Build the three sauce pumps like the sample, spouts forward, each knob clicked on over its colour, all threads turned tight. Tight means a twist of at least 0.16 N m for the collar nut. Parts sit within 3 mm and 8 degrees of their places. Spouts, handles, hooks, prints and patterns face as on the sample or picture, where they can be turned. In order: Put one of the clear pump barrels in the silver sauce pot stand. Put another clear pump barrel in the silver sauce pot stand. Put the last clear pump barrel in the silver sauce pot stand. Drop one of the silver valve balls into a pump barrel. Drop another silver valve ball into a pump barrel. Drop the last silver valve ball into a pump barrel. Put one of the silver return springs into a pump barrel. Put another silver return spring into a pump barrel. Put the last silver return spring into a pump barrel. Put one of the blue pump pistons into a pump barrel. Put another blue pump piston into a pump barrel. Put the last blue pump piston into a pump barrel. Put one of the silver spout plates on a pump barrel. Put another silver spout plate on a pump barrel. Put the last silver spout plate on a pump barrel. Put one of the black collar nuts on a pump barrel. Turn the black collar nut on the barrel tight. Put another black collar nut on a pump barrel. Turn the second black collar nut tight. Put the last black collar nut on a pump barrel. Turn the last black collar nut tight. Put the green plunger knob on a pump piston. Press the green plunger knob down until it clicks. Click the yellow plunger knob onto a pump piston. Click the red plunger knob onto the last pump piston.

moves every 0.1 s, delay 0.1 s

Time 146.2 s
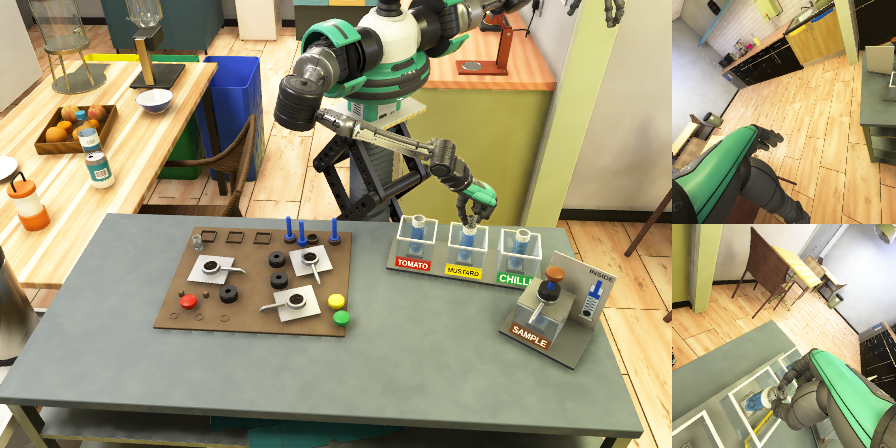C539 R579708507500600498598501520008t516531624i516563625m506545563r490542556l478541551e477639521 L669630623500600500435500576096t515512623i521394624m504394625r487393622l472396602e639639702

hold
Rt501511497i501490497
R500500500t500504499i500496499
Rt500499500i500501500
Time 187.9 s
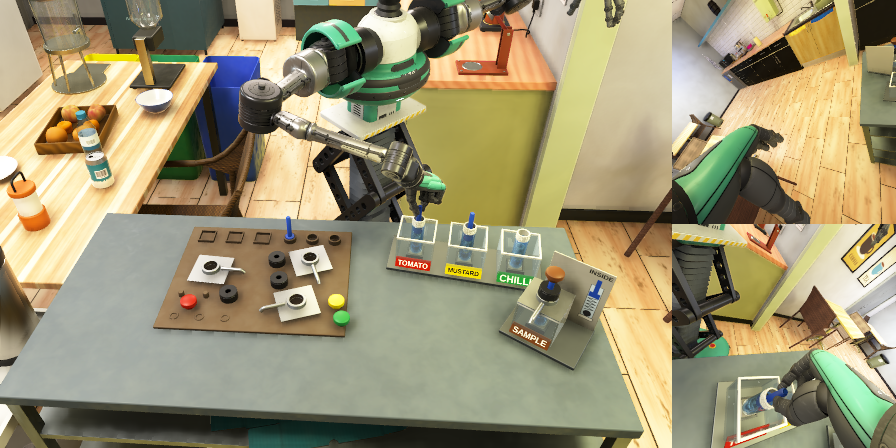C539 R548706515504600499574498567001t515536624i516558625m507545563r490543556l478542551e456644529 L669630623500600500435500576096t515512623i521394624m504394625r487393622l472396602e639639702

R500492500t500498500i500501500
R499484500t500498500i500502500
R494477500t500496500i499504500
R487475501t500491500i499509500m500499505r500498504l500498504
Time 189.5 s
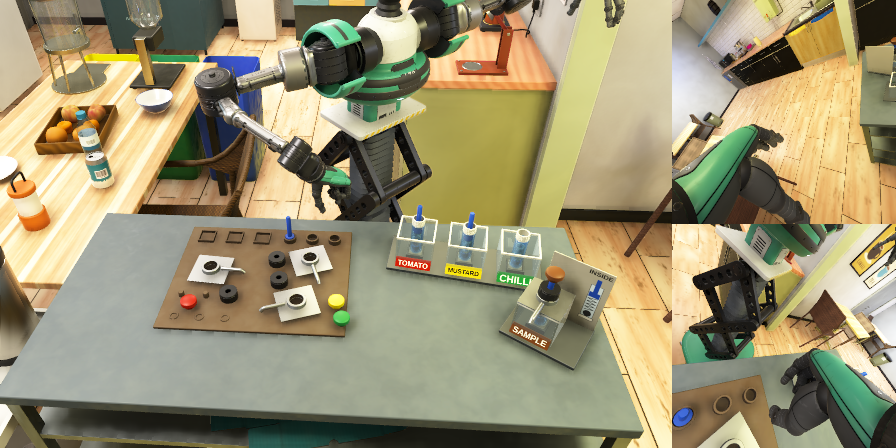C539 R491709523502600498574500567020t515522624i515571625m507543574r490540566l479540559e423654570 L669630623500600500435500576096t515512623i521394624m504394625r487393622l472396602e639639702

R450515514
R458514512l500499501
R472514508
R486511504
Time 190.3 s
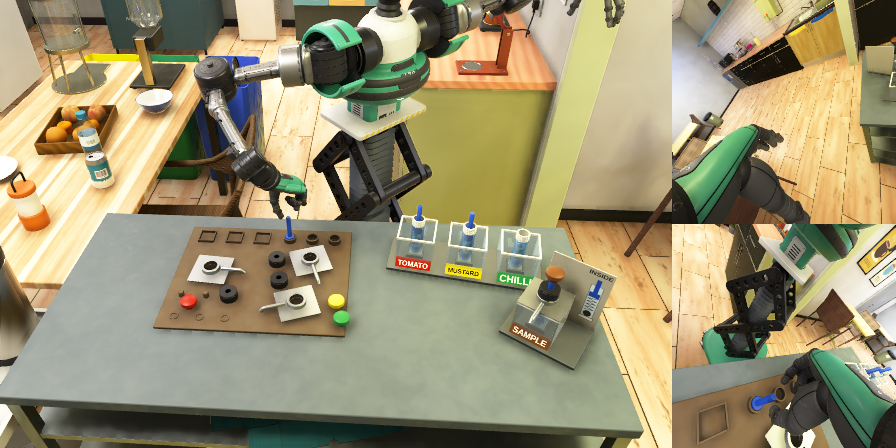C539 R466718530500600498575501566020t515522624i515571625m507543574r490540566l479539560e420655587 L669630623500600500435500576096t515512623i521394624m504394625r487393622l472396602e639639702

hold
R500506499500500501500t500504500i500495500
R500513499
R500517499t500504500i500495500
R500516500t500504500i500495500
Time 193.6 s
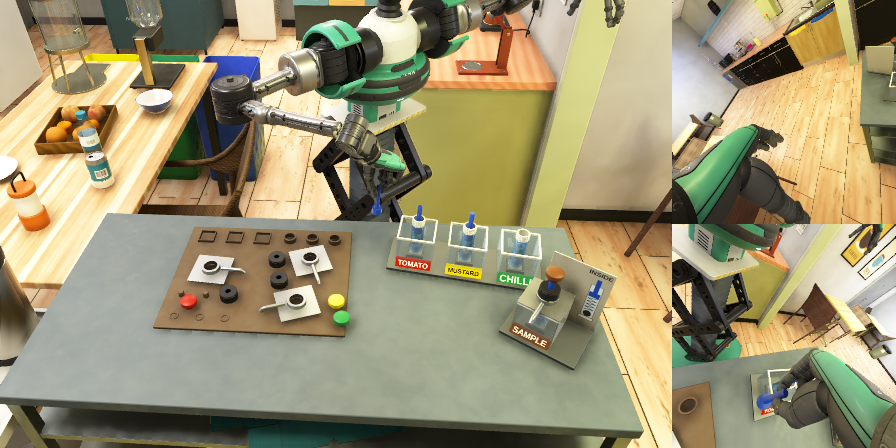C539 R526690513498600499577502564002t515533624i516555625m507545562r490542556l478541551e441646540 L669630623500600500435500576096t515512623i521394624m504394625r487393622l472396602e639639702

R557487487499502500500e544483470 Le498497502
R558487488e547483474
R558490489e549486477
R559490489499501499500
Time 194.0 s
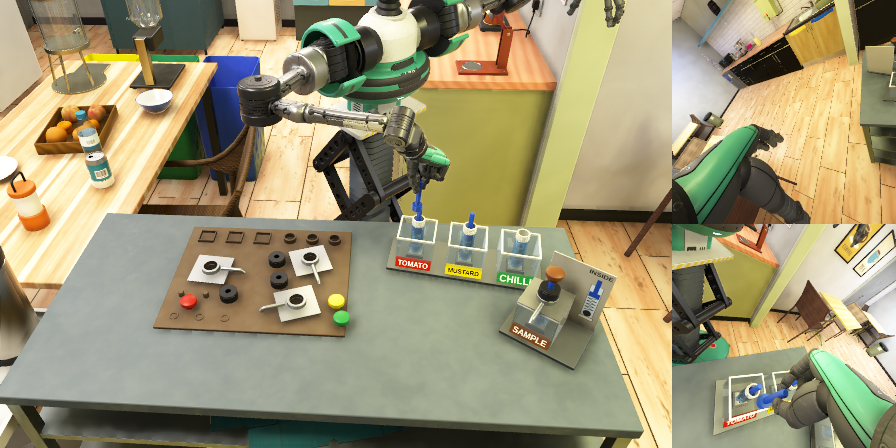C539 R549684508498600498578503562002t515533624i516555625m507545562r490542556l478541551e459640527 L669630623500600500435500576096t515512623i521394624m504394625r487393622l472396602e639639702

R559490489
R558493490499501500500
R559495491499501500500
R559499492499502500500e559494498
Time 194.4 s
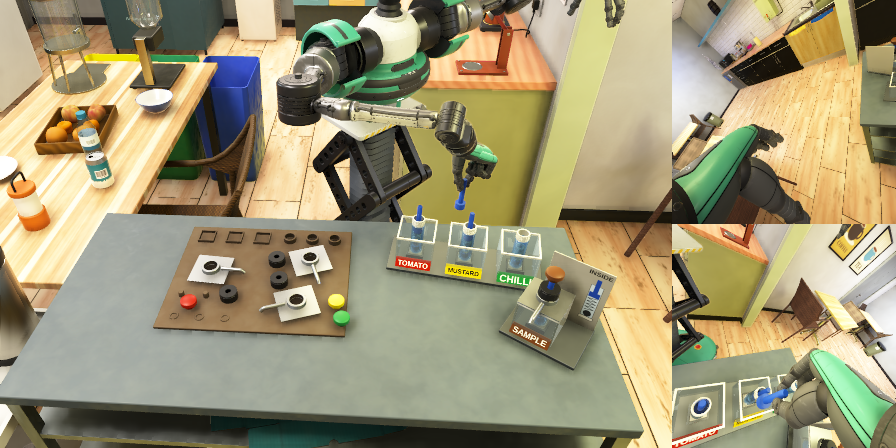C539 R573680504498600499579503562002t515533624i516555625m507545562r490542556l478541551e481636520 L669630623500600500435500576096t515512623i521394624m504394625r487393622l472396602e639639702

R559502492
R558509492
R554518493498501499500
R541529494
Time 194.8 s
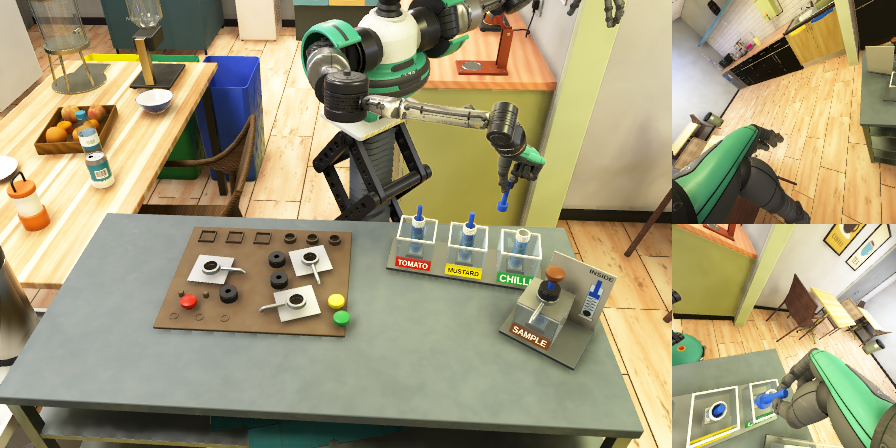C539 R597681502497600499580503560002t515533624i516555625m507545562r490542556l478541551e507635521 L669630623500600500435500576096t515512623i521394624m504394625r487393622l472396602e639639702

R526534496
R511529497
R503519498
R499509498
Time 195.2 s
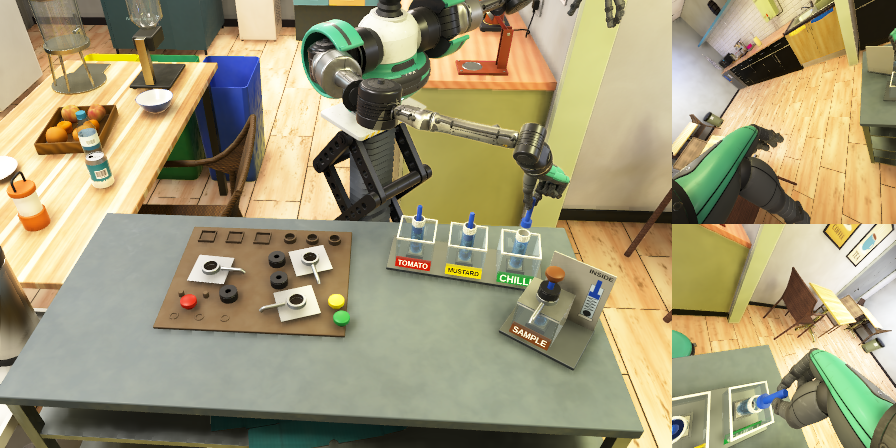C539 R610692501498600498580503560002t515533624i516555625m507545562r490542556l478541551e521642525 L669630623500600500435500576096t515512623i521394624m504394625r487393622l472396602e639639702

R499504499
hold
hold
hold
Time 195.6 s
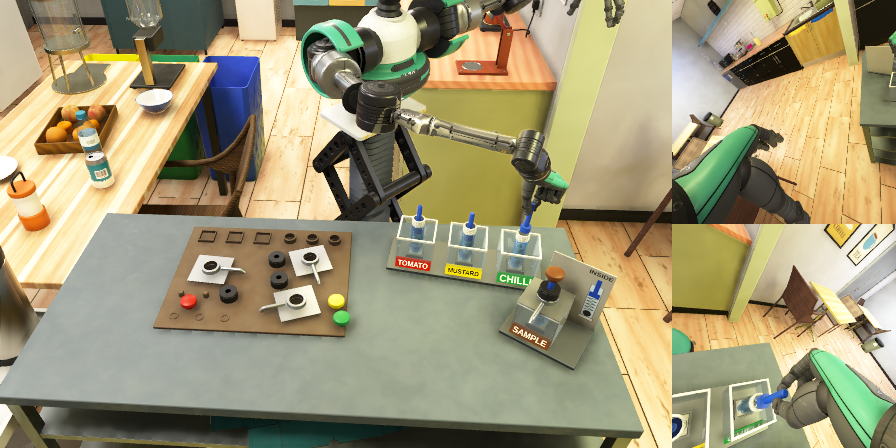C539 R610695501498600497580503560002t515533624i516555625m507545562r490542556l478541551e521643525 L669630623500600500435500576096t515512623i521394624m504394625r487393622l472396602e639639702

hold
R498502500501500499500
R497503500502500498500e496500498
R498503500
R499501500502500499500
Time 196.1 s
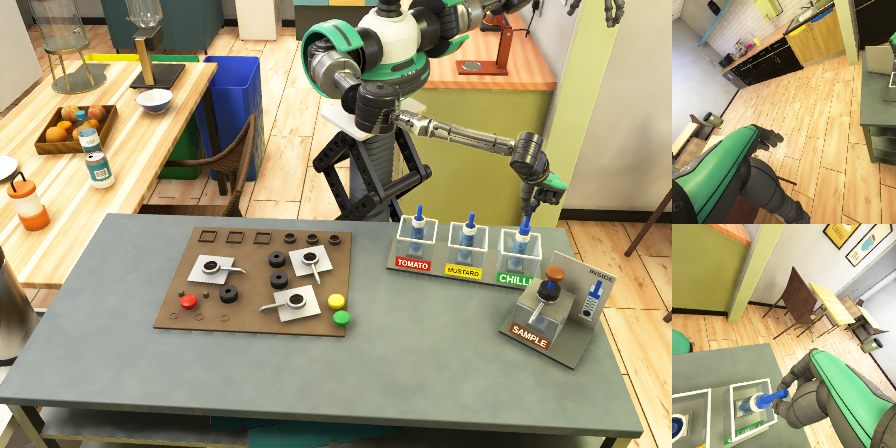C539 R610696501499600499580501560002t515533624i516555625m507545562r490542556l478541551e520644524 L669630623500600500435500576096t515512623i521394624m504394625r487393622l472396602e639639702

hold
hold
Rt502511497r500501500l500501500
hold
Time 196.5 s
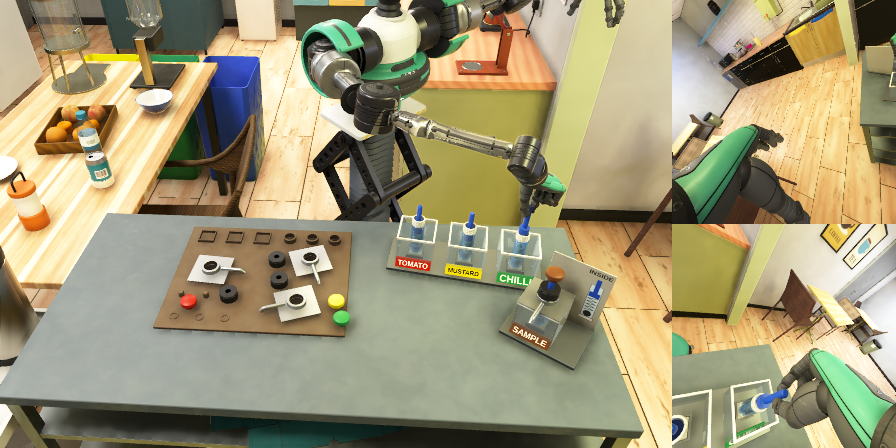C539 R609696501500600501580500560002t515533624i516555625m507545562r490542556l478541551e520644524 L669630623500600500435500576096t515512623i521394624m504394625r487393622l472396602e639639702

hold
R500500500
hold
R500502500
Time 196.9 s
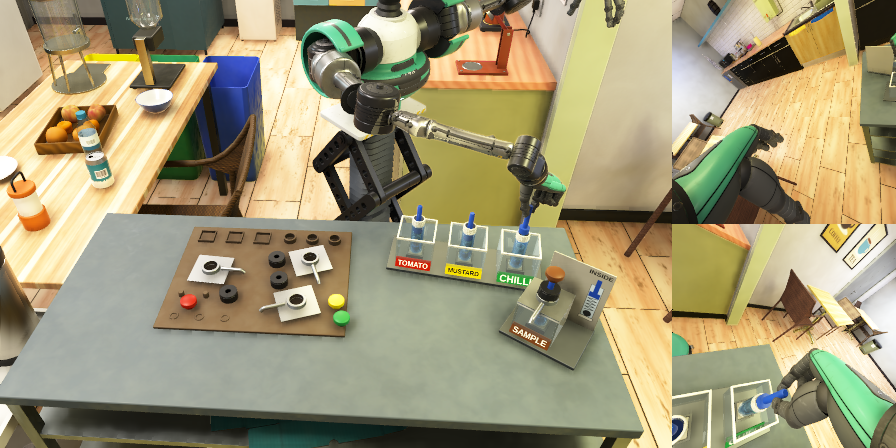C539 R609696501500600501580500560002t516533624i516555625m507545562r490543556l478542551e520644524 L669630623500600500435500576096t515512623i521394624m504394625r487393622l472396602e639639702

R500504500
R500505500
R500506500
R500506500
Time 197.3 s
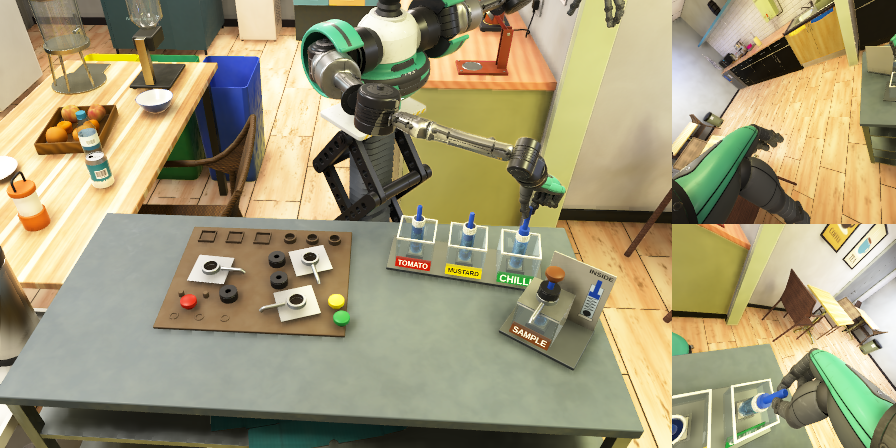C539 R610698501500600501580500560002t516533624i516555625m507545562r490543556l478542551e520645524 L669630623500600500435500576096t515512623i521394624m504394625r487393622l472396602e639639702

R500507500
R500508500
R500509500
R499509500
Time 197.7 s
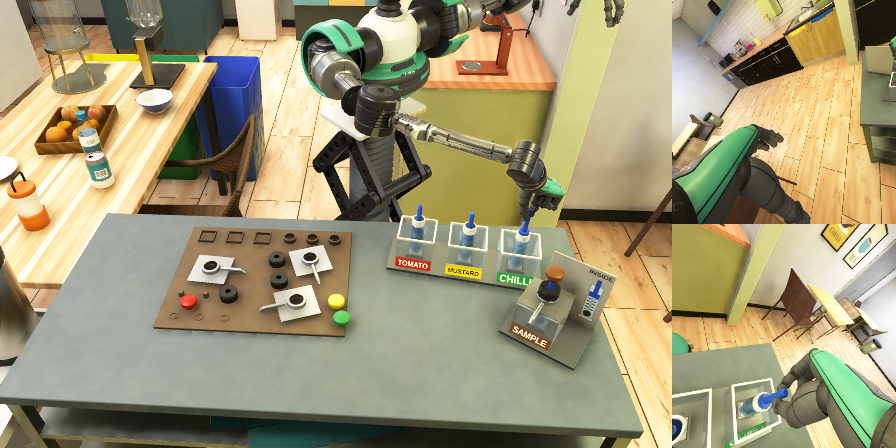C539 R610699501500600501580499560002t516533624i516555625m507545562r490543556l478542551e520646524 L669630624500600500435500576096t515512623i521394624m504394625r487393622l472396602e639639702

R499509500
R499509500
R500508500
R500508499
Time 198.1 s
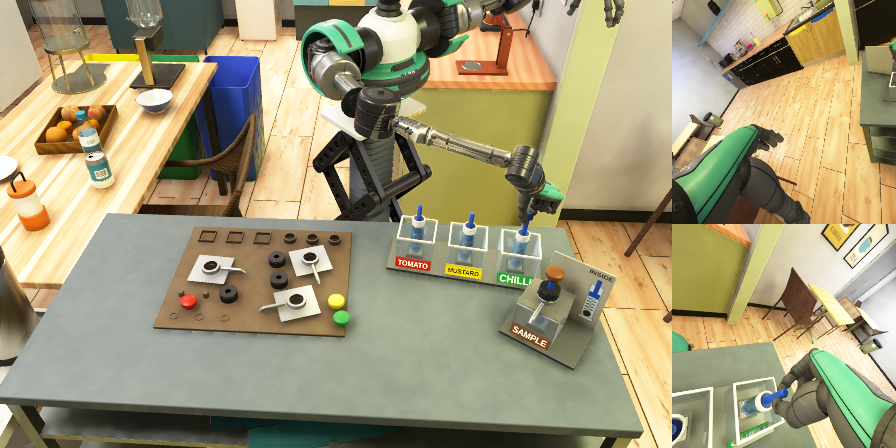C539 R610702501500600501580499560002t516533624i516555625m507545562r490543556l478542551e520647524 L669630624500600500435500576096t515512623i521394624m504394625r487393622l472396602e639639702

R500509499
R499509500
R499509500
R499509499
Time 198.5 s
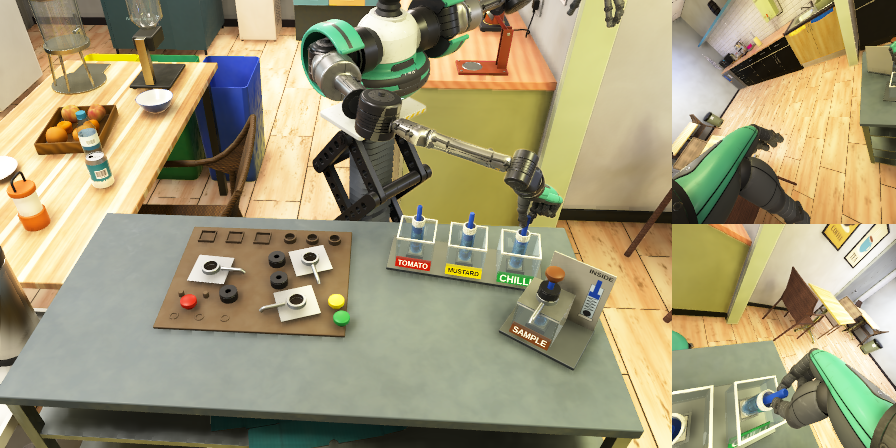C539 R610705501500600501580499560002t516533624i516555625m507545562r490543556l478542551e521648525 L669630624500600500435500576096t515512623i521394624m504394625r487393622l472396602e639639702

R500509500
R500507500
R500505500
R499504499
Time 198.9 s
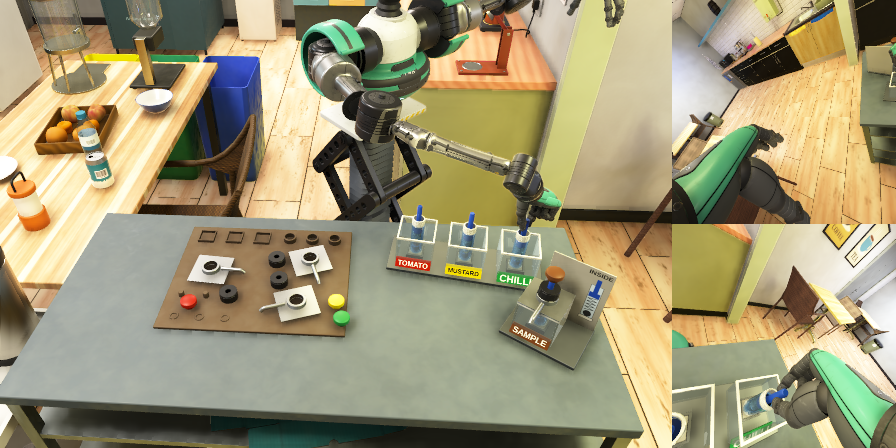C539 R610707501500600501580499560002t516533624i516555625m507545562r490543556l478542551e521650525 L669630624500600500435500576096t515512623i521394624m504394625r487393622l472396602e639639702

hold
hold
hold
R500502500t500506498i501494498
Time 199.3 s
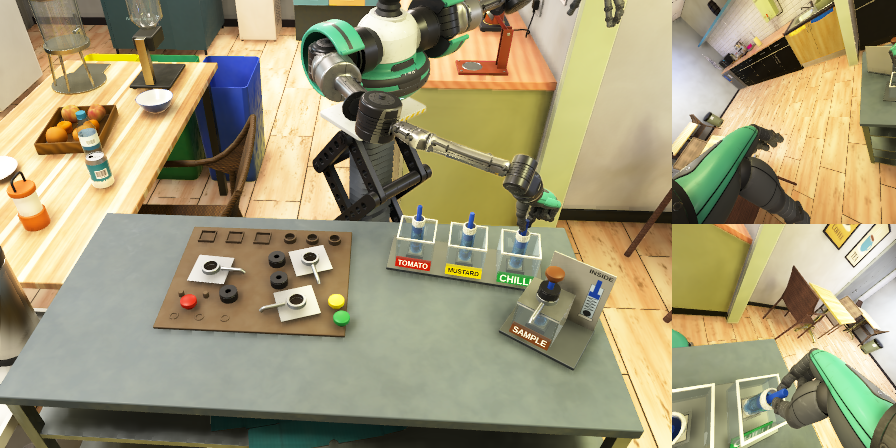C539 R610707501500600501580499560002t516533624i516555625m507545562r490543556l478542551e521650525 L669630624500600500435500576096t515512623i521394624m504394625r487393622l472396602e639639702

R500501500t500501500i500499500
R499500499t500499500i500501500
R499499499t500499500i500502500
R499494500t500498500i500502500
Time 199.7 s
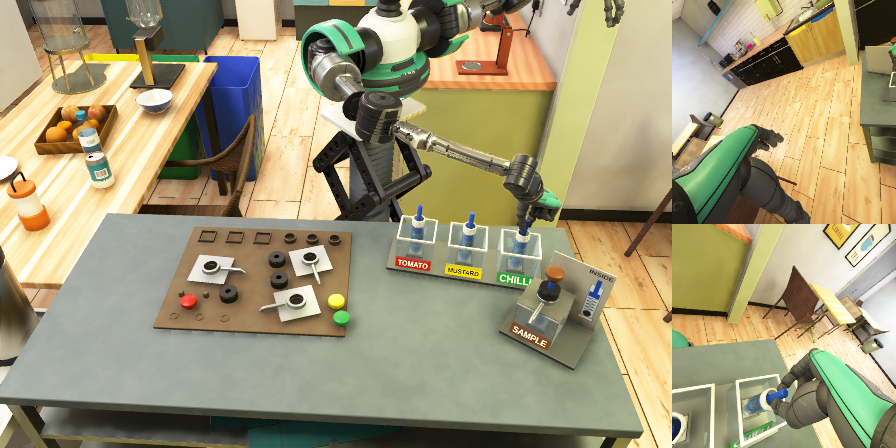C539 R610707501500600501580500560004t516532624i516556626m507545562r490543556l478542551e521650525 L669630623500600500435500576096t515512623i521394624m504394625r487393622l472396602e639639702

R500488500t500497500i499502500
R500480500t500495500i499507500m500500502r500499502l500499501
R500475500t500497500m500497505r500500504l501498505e498485500
R500477500t500499500m500499505r500499504l500499503
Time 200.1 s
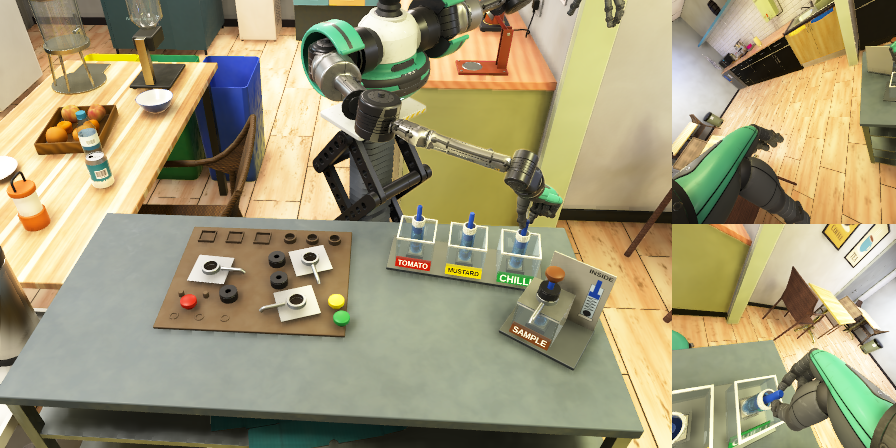C539 R610703500500600501580500560009t515529624i516560626m507545563r490543557l478542551e521648524 L669630623500600500435500576096t515512623i521394624m504394625r487393622l472396602e639639702

R500483500m499499507r500497504l501499506
R500491501i500501500r500498504
Rm500500505r500499505
Rm500500502
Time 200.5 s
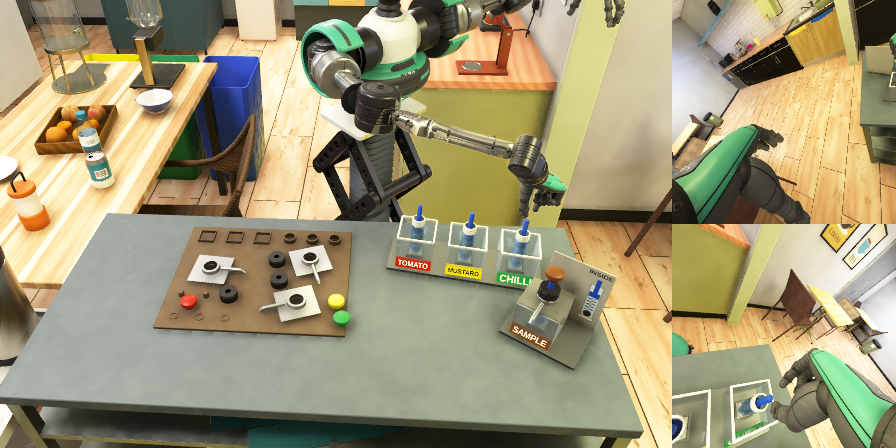C539 R610696501500600500580500560011t515528624i515565626m506543570r490540562l479540558e520644524 L669630623500600500435500576096t515512623i521394624m504394625r487393622l472396602e639639702

Rm500500502l500499501
R500500500m500500502
Rt499496501i500506501m500500506
Rt499484502i501519502m499505523
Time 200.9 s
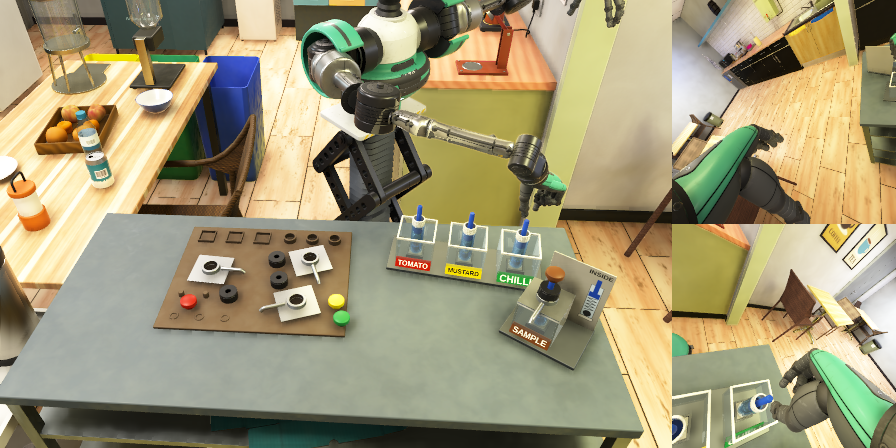C539 R610696501500600500580500560012t515528624i516565626m506543574r490540566l479539559e520644524 L669630623500600500435500576096t515512623i521394624m504394625r487393622l472396602e639639702

Rt499470501i504530501m497528544
Rt500466498i505533497m498548544
Rt501475497i506522496m500556526
Ri505510497m503535506
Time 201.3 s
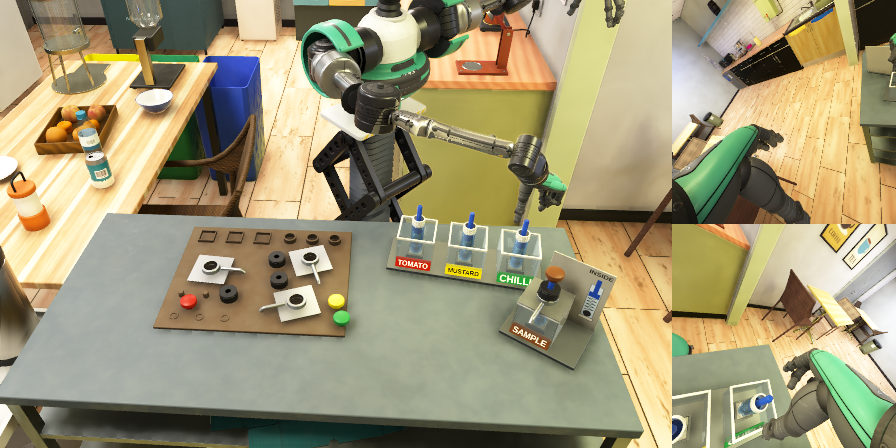C539 R610696501500600501580500560078t514496625i520600626m504578623r490540566l479539559e520644524 L669630623500600500435500576096t515512623i521394624m504394625r487393622l472396602e639639702

Rm502519500
hold
R499499500t500502500i501499500m500495500
R494497500t500508501i500494500m500488500
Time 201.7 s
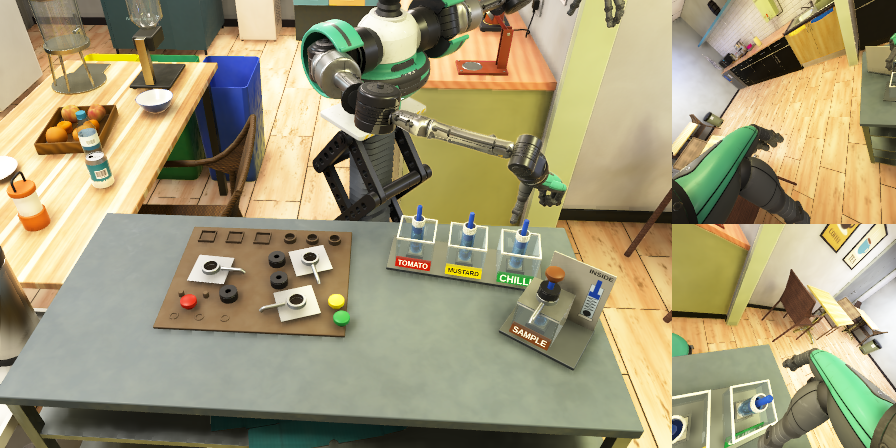C539 R610696501500600501580500560096t515488623i523602625m506606625r490540566l479539559e520644524 L669630623500600500435500576096t515512623i521394624m504394625r487393622l472396602e639639702

R486495501t500513501i500491500m500488500
R472495501500498500500t500514501i500493499m500489500
R459496502500497500500t500506500i500493499m500495500
R448498503500496500500t500505500i500497500m500496500
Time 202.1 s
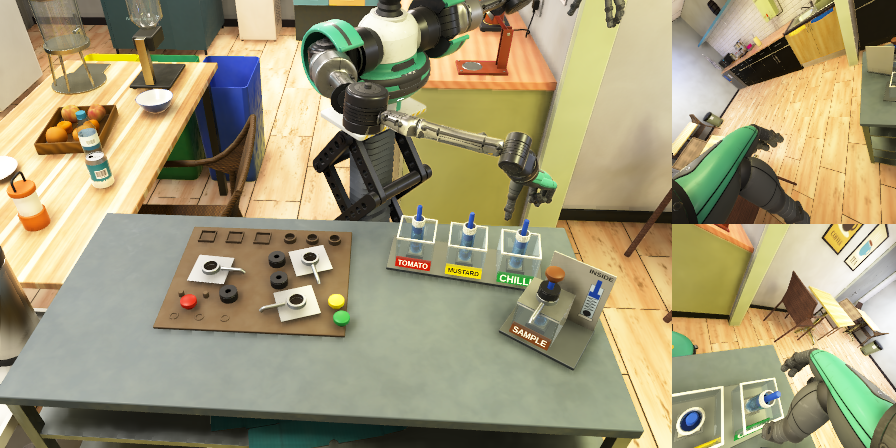C539 R602694501500600500579500561074t515502624i523592626m506590625r490540566l479539559e513643522 L669630623500600500435500576096t515512623i521394624m504394625r487393622l472396602e639639702

R442500504500495500500i500501500m500499500e444496493
R440502504501494500500t500508500i500499500m500497500r500500499l500501499e444498498
R440502504501494500500t500501500m500499500r500500501l500501500e446501502
R440503504501494501500t500503500i500499500m500498500r500500501e448503506
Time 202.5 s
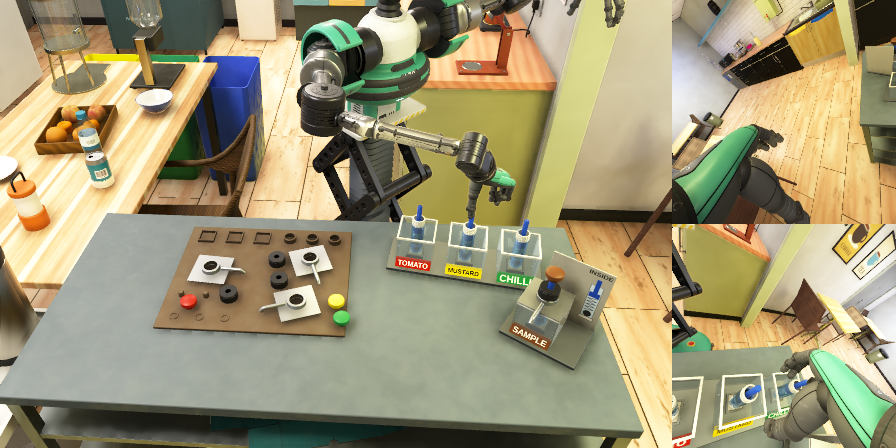C539 R579694502501600500575500566066t515508624i523590626m506588625r490540565l478539559e491641519 L669630623500600500435500576096t515512623i521394624m504394625r487393622l472396602e639639702

R440502504500494501500t499498500i500499500m500501500e449502510
R440504504501494501500l501499500e452503513
R440503504501494500500t500498500
R440504503501494500500
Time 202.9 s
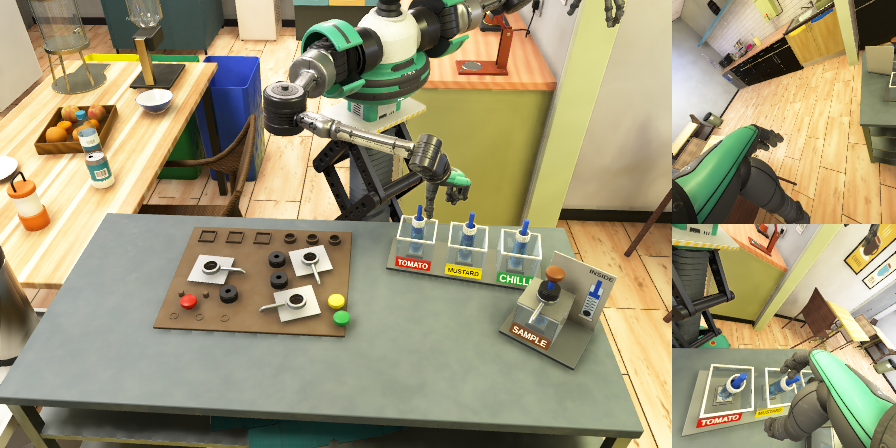C539 R555695504501600499569500572067t515507624i523589625m506588625r490540566l479539559e470643523 L669630623500600500435500576096t515512623i521394624m504394625r487393622l472396602e639639702

R440506503500494501500t500499500
R440506503500494501500
R440507504500494501500
R441509504501494500500
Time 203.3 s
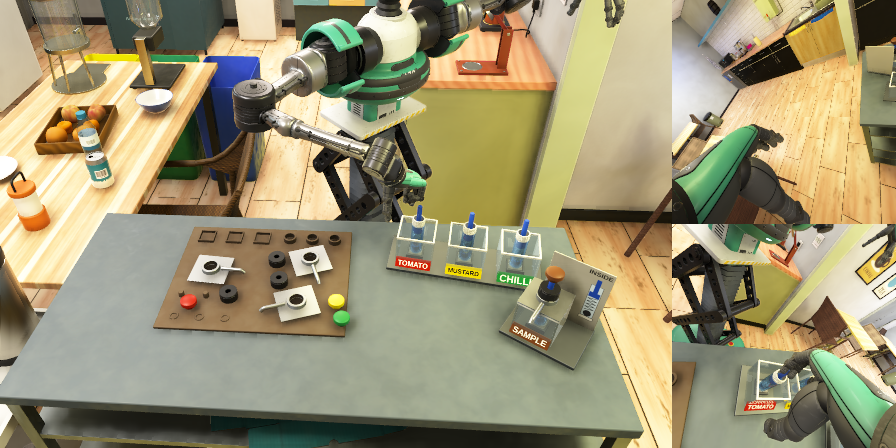C539 R531698505501600499563500577068t515506624i523588625m506588625r490540566l479539559e452645531 L669630623500600500435500576096t515512623i521394624m504394625r487393622l472396602e639639702

R441512504501494500500
R442515503500494501500
R443518503500494501500e477506525
R445523503500494501500e481506523
